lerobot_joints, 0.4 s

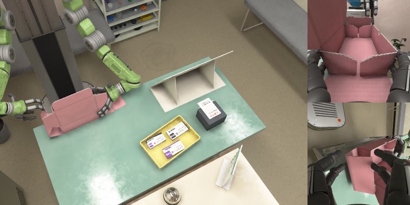R joints 23 -33 81 47 104 -153 -34, 394 -177 941, -9 66 -74, 9 75 65, 70, tips 18 -44 147, 18 42 147, -18 37 146, -18 -42 147. L joints 23 -2 34 42 122 -135 30, 454 105 896, 2 -98 -21, -100 -2 0, 126, tips 19 78 142, 18 -82 141, -18 -81 141, -18 79 141. Torso joints 774. Base. Camera 1343 -23 2266, -46 26 -85, 46 89 3
{"right_j1.pos": 23.4, "right_j2.pos": -32.7, "right_j3.pos": 81.2, "right_j4.pos": 47.4, "right_j5.pos": 103.7, "right_j6.pos": -153.5, "right_j7.pos": -34.5, "right_grip.pos": 55, "right_thumb_x.pos": 18.2, "right_thumb_y.pos": -44.1, "right_thumb_z.pos": 146.9, "right_index_x.pos": 18.4, "right_index_y.pos": 41.7, "right_index_z.pos": 147.0, "right_middle_x.pos": -18.4, "right_middle_y.pos": 36.5, "right_middle_z.pos": 146.3, "right_ring_x.pos": -18.4, "right_ring_y.pos": -41.8, "right_ring_z.pos": 146.9, "left_j1.pos": 22.6, "left_j2.pos": -1.7, "left_j3.pos": 33.6, "left_j4.pos": 42.2, "left_j5.pos": 122.3, "left_j6.pos": -135.4, "left_j7.pos": 29.7, "left_grip.pos": 100, "left_thumb_x.pos": 18.6, "left_thumb_y.pos": 78.3, "left_thumb_z.pos": 141.8, "left_index_x.pos": 18.4, "left_index_y.pos": -82.0, "left_index_z.pos": 141.4, "left_middle_x.pos": -18.4, "left_middle_y.pos": -80.9, "left_middle_z.pos": 140.8, "left_ring_x.pos": -18.4, "left_ring_y.pos": 79.3, "left_ring_z.pos": 141.4, "t1.pos": 774.0, "forward.pos": 0.0, "left.pos": 0.0, "turn_left.pos": 0.0}

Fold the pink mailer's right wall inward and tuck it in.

{"right_j1.pos": 21.2, "right_j2.pos": -31.4, "right_j3.pos": 78.1, "right_j4.pos": 46.5, "right_j5.pos": 107.0, "right_j6.pos": -150.1, "right_j7.pos": -38.3, "right_grip.pos": 60, "right_thumb_x.pos": 18.2, "right_thumb_y.pos": -45.5, "right_thumb_z.pos": 147.0, "right_index_x.pos": 18.4, "right_index_y.pos": 45.7, "right_index_z.pos": 146.8, "right_middle_x.pos": -18.4, "right_middle_y.pos": 47.4, "right_middle_z.pos": 146.6, "right_ring_x.pos": -18.4, "right_ring_y.pos": -45.8, "right_ring_z.pos": 146.7, "left_j1.pos": 22.4, "left_j2.pos": -1.9, "left_j3.pos": 33.5, "left_j4.pos": 42.5, "left_j5.pos": 122.0, "left_j6.pos": -134.7, "left_j7.pos": 29.5, "left_grip.pos": 100, "left_thumb_x.pos": 18.6, "left_thumb_y.pos": 68.9, "left_thumb_z.pos": 145.1, "left_index_x.pos": 18.4, "left_index_y.pos": -69.2, "left_index_z.pos": 146.7, "left_middle_x.pos": -18.4, "left_middle_y.pos": -56.6, "left_middle_z.pos": 147.9, "left_ring_x.pos": -18.4, "left_ring_y.pos": 53.0, "left_ring_z.pos": 148.5, "t1.pos": 773.9, "forward.pos": 0.0, "left.pos": 0.0, "turn_left.pos": 0.0}
